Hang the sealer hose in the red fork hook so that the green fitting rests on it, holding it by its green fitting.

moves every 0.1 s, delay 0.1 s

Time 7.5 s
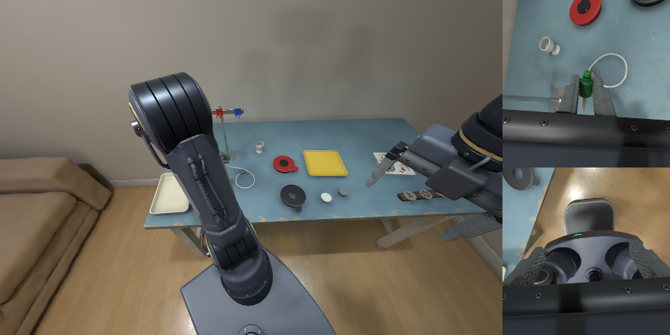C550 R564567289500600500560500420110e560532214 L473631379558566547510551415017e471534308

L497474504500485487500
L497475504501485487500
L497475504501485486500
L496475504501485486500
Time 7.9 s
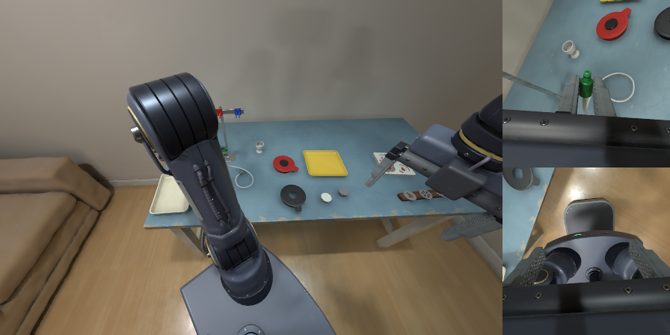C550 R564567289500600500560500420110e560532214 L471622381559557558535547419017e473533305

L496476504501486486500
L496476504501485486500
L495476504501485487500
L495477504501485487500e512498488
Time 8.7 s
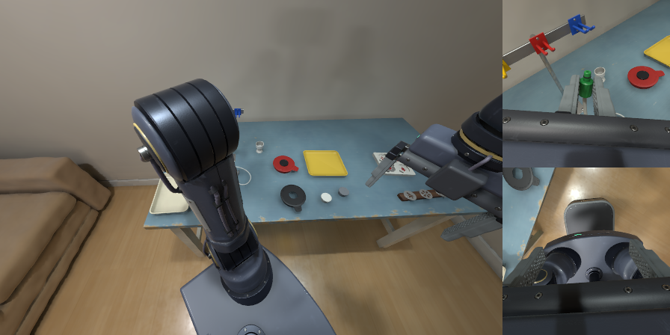C550 R564567289500600500560500420110e560532214 L468602386546534582580525445017e481531294

L495478503501485487500
L495479503500485487500
L495484502500487489500
L496488502501490491500
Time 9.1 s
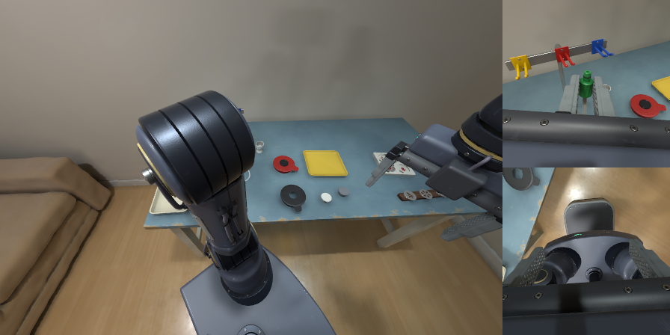C550 R564567289500600500560500420110e560532214 L465594387532526591593508465017e485531286

L498493501501494495500
hold
hold
hold
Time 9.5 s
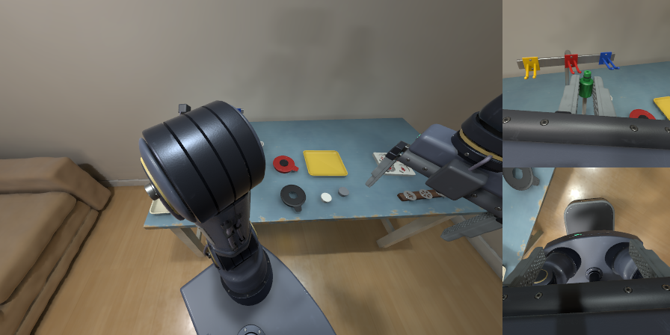C550 R564567289500600500560500420110e560532214 L464591388525523594597500474017e487531283

hold
hold
hold
hold
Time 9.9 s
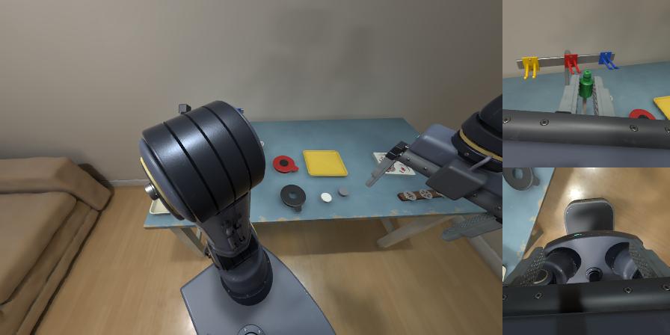C550 R564567289500600500560500420110e560532214 L464591388526523594596500474017e487531283

hold
hold
hold
hold
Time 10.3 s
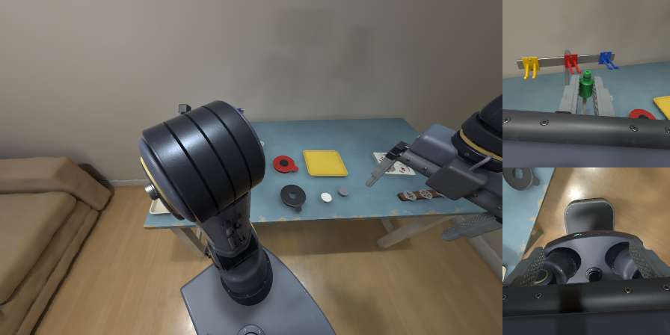C550 R564567289500600500560500420110e560532214 L464591388526523594596500474017e487531283

hold
hold
hold
hold
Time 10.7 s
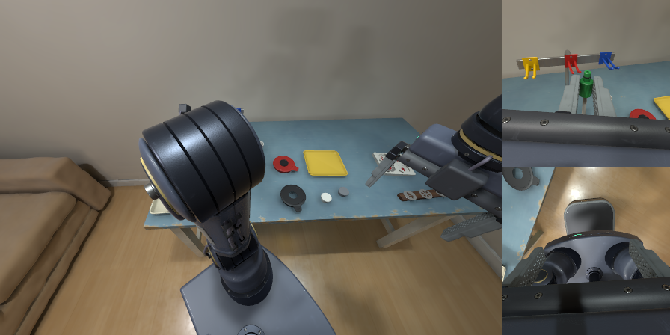C550 R564567289500600500560500420110e560532214 L464591388526523594596500474017e487531283

hold
hold
hold
hold
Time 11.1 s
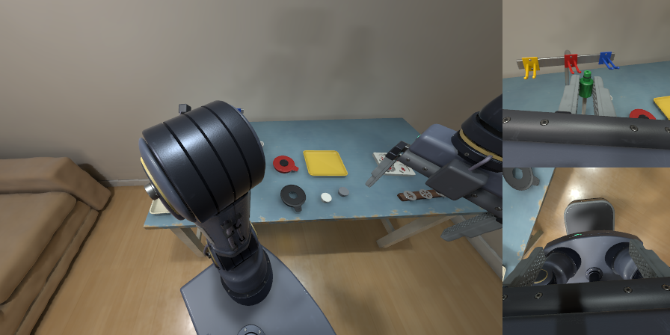C550 R564567289500600500560500420110e560532214 L464591388526523594596500474017e487531283

L500500505
L500502513
L501504522
L501504528500500499500
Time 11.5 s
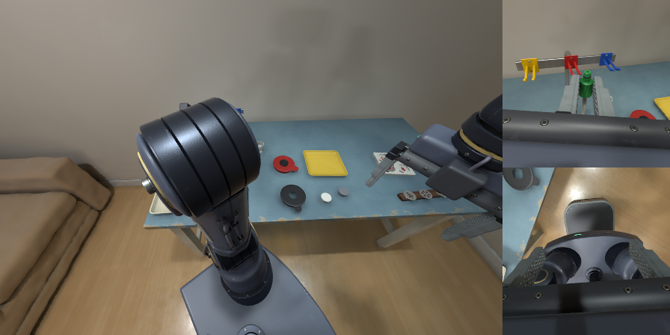C550 R564567289500600500560500420110e560532214 L464591392526523594596500473017e484531287

L501504528
L500503525
L500501519
L500499516
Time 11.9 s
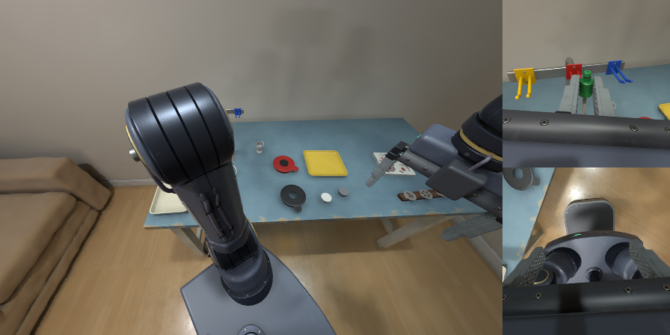C550 R564567289500600500560500420110e560532214 L465593402526523594596499473017e479531293

L500498515
L499499515
L499500513
L499502510
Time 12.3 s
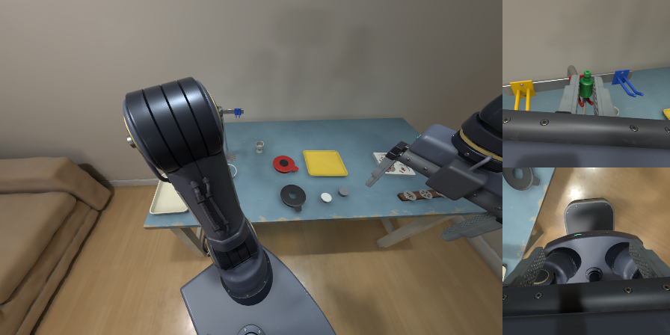C550 R564567289500600500560500420110e560532214 L465593410526523594596499473017e475532299

L500503505
L500504502
L500504499
L500503498
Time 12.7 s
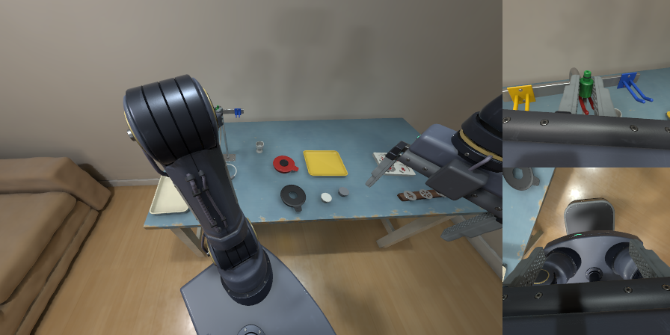C550 R564567289500600500560500420110e560532214 L465595413526523594596500473017e474532302

L500502498
hold
hold
L500501499499501500535
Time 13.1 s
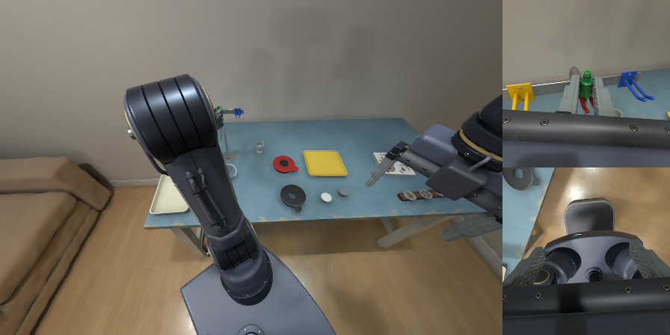C550 R564567289500600500560500420110e560532214 L465596413526522594596500473017e473533303

hold
hold
hold
hold
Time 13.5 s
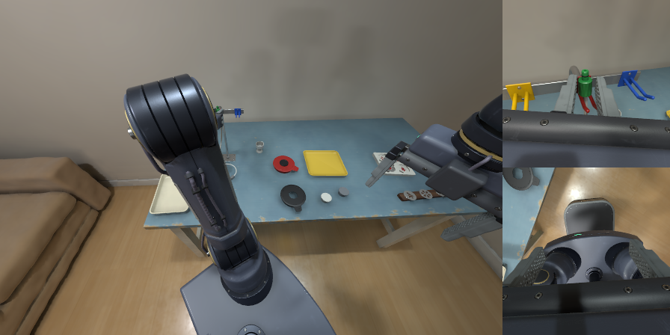C550 R564567289500600500560500420110e560532214 L465596413527523594596499473031e473533303

hold
hold
hold
L499498494
L497496488
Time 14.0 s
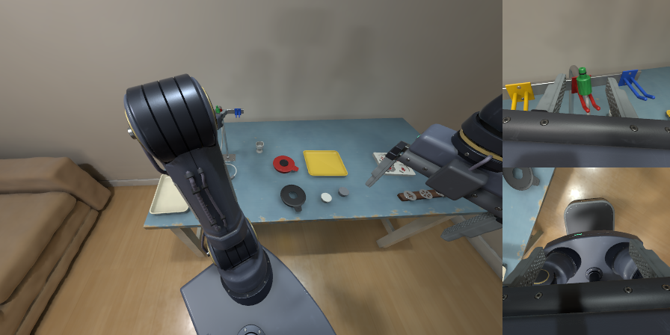C550 R564567289500600500560500420110e560532214 L465596413527523594596499473052e473533303

L495494479
L492492472
L491492465e519496479
L490490461e522497478
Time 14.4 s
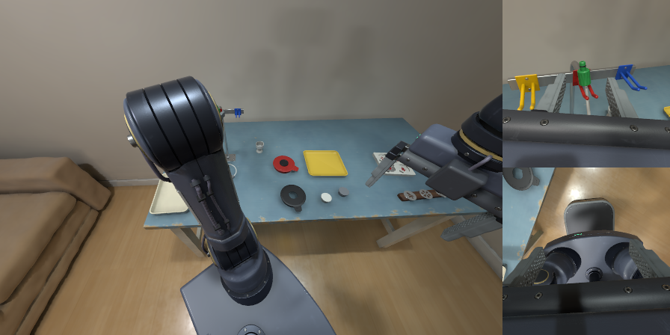C550 R564567289500600500560500420110e560532214 L463594406527523594596499473052e476532298

L491491463
L492492470
L495495480500500500500
hold
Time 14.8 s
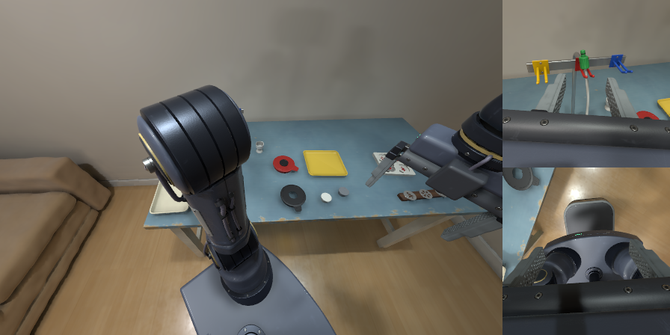C550 R564567289500600500560500420110e560532214 L458591391527523594596499473052e485531288

hold
hold
hold
hold
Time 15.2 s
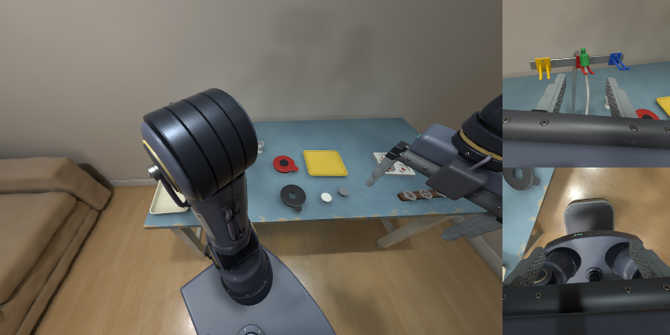C550 R564567289500600500560500420110e560532214 L458591390527523594596499473052e485531288

hold
hold
hold
hold
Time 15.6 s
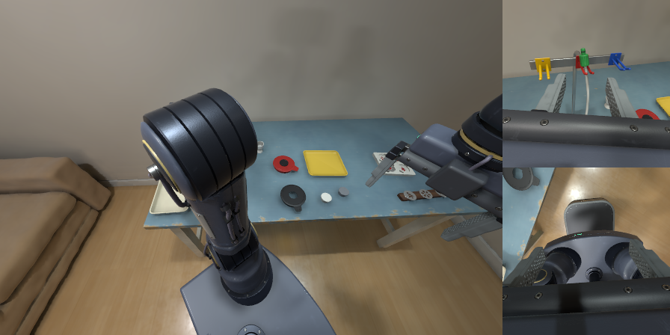C550 R564567289500600500560500420110e560532214 L458591390527523594596499473052e485531288

hold
hold
hold
hold
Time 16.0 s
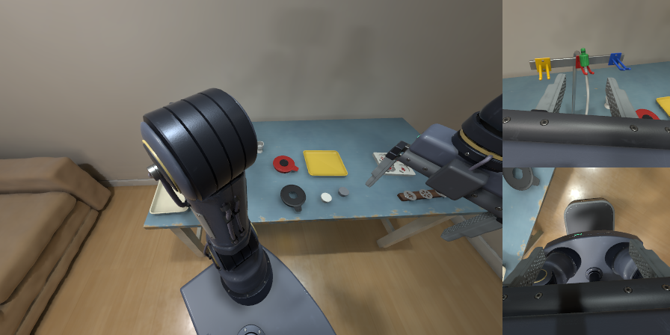C550 R564567289500600500560500420110e560532214 L458591390527523594596499473052e485531288

done
